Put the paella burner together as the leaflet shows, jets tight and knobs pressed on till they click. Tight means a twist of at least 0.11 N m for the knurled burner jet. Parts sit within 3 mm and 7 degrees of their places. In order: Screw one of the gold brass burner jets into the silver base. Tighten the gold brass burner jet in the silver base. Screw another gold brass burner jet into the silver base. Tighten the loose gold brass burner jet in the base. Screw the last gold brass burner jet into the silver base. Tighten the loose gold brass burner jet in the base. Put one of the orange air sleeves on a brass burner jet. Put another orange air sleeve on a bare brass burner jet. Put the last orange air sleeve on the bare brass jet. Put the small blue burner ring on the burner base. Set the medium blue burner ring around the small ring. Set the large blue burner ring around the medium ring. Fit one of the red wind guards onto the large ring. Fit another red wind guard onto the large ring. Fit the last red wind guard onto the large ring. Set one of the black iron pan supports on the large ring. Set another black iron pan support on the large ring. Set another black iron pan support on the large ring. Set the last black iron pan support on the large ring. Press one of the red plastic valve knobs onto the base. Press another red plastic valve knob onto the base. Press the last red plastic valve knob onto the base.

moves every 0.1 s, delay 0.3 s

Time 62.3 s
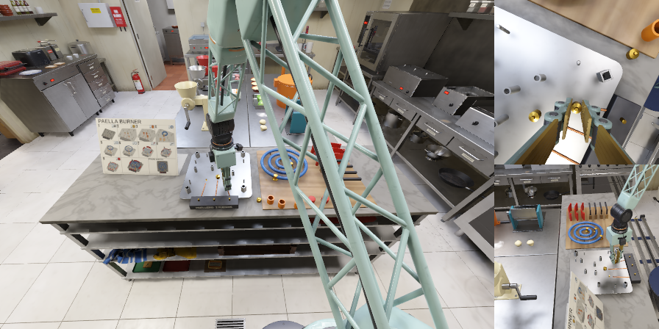C541 R475667404500600500516500401020e503483347

R500499499500543500500
R500499499500543500500
R500499500500537500512
R500498500500522500500
R500499500500508500500
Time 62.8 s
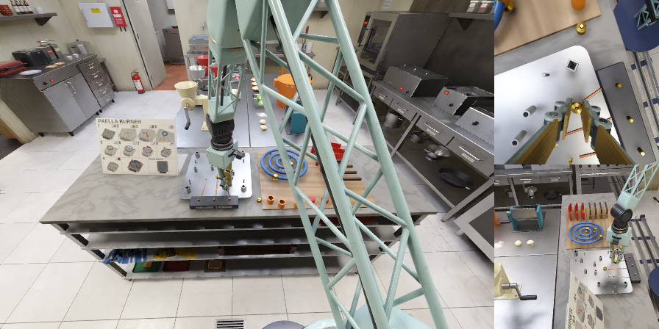C541 R475667404500600500442500418020e503483347

R500500500
hold
hold
R500500500500483500500
R500500500500466500500
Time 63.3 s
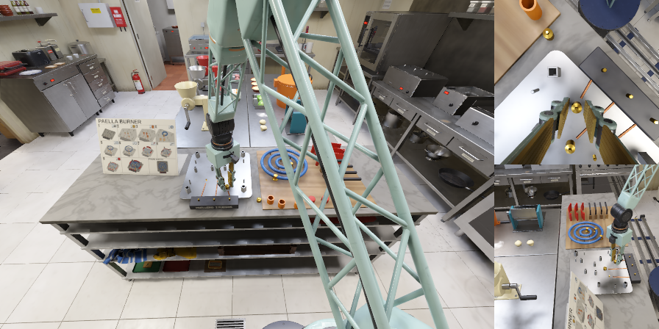C541 R475667404500600500422500437032e503483347

R500500500500457500500
R500500500500456500500
R500500500500457500500
R500500500500457500500
R500500500500457500500
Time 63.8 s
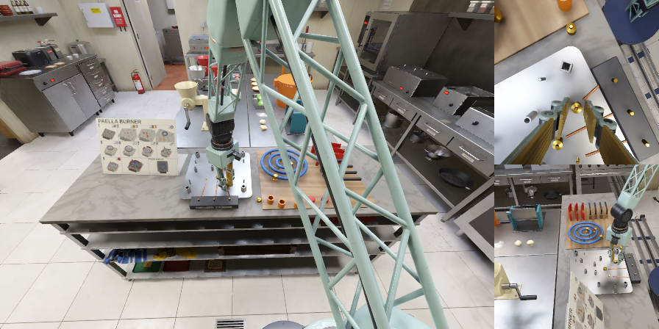C541 R475667404500600500459500409032e503483347

R500500500499457500500
R500500500499458500500
R500500500500458500500
R500500500500457500500
R500500500500457500500
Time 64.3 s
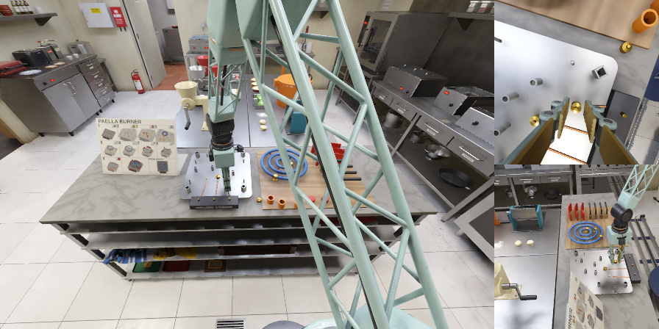C541 R475667404500600499534499406032e503483347

R500500500500457500500
R500500500500457500500
R500499500500457500500
R500500500500458500500
R500500500500458500500
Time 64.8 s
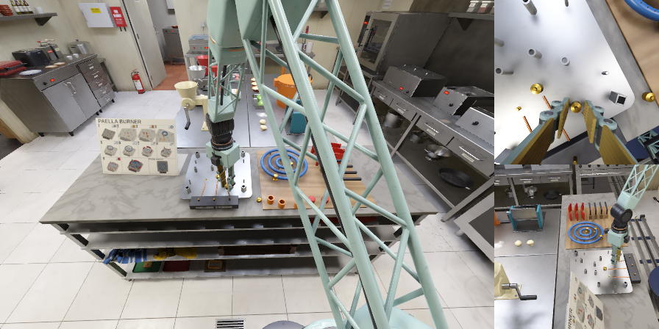C541 R475667404500600500590499457032e503483347

R500500500500457500500
R500500500499457500500
R500500500500457500500
R500500501500457500500
R500500500500457500500
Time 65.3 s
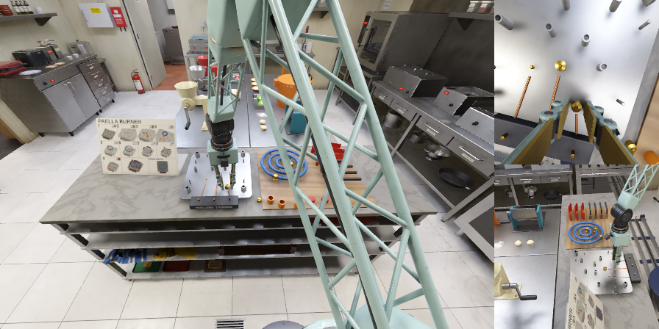C541 R475667404500600500595500532032e503483347

R500500500500458500500
R500500500500458500500
R500500500500457500500
R500500500500457500500
R500500500499457500500
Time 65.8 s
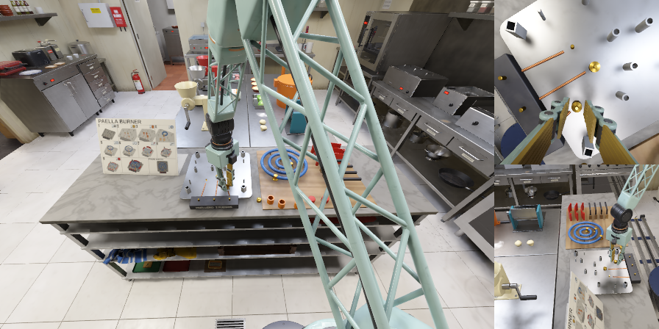C541 R475667404500600500547500589032e503483347

R500500500499457500500
R500500500500457500500
R500500499500457500500
R500500500500457501500
R500500501500457501500
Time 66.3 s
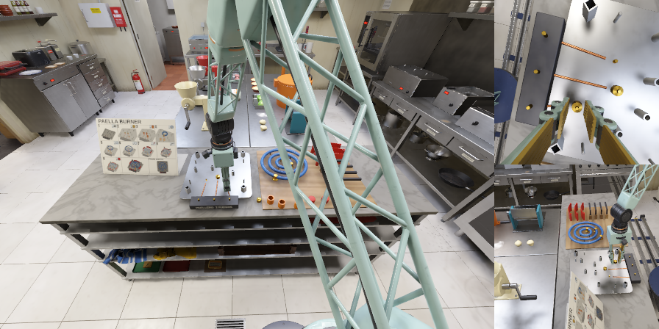C541 R475667404501600499471501596032e503483347

R500500500500458500500
R500500500500458500500
R500500500500457500500
R501500500500457500500
R500500500500458500500
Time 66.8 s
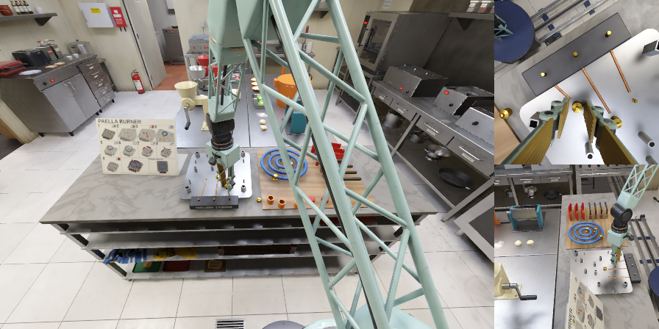C541 R475667404500600500413500549032e503483347

R500500500500463500500
R500500500500478500500
R500500500500492500500
hold
R500500500500501500468
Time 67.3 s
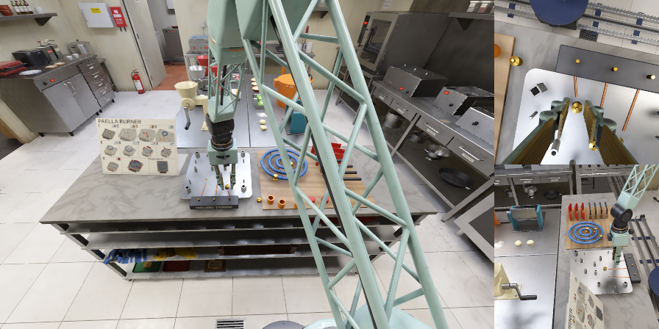C541 R475667404500600500402500480032e503483347

hold
hold
hold
hold
hold
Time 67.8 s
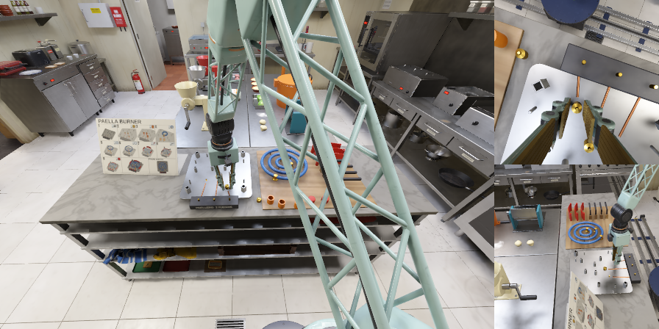C541 R475667404500600500403500477021e503483347

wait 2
R500500500500517500500
R500500500500534500500
R500500500500543500500
R501500500500543500500
R501500500500543500500
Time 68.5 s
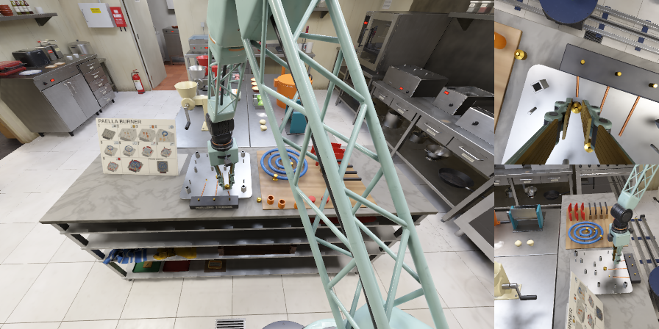C541 R475667404500600500400500493020e503483347

R501500500500542500500
R501500500500543500500
R501500500500543500500
R501500500500543500500
R501500500500543500500
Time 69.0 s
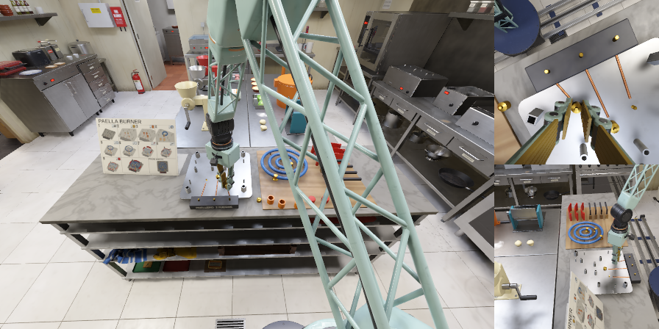C541 R475667404500600500423500564020e503483347

R502500500500542500500
R502500499500542499500
R502500499500543499500
R502500499500543499500
R502500499500543500500
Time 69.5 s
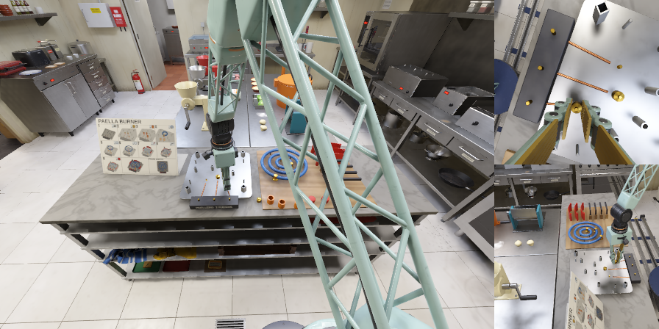C541 R475667404500600500490500599020e503483347

R502500499500542500500
R502500499500543500500
R502499498500543499500
R501499498500543499500
R501499498499543500500
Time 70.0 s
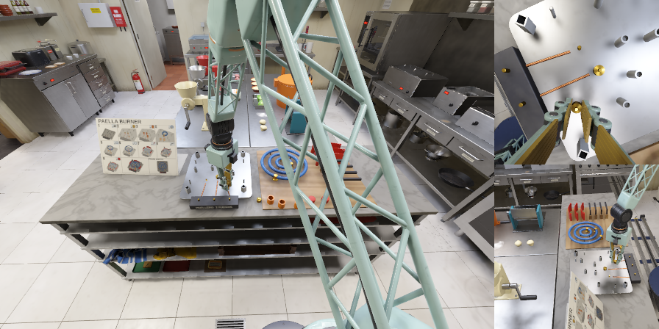C541 R475667404500600500562500579020e503483347

R501499498499543500500
R501499498499543500500
R501499498500542500500
R501499498499543500500
R501499498499543500500
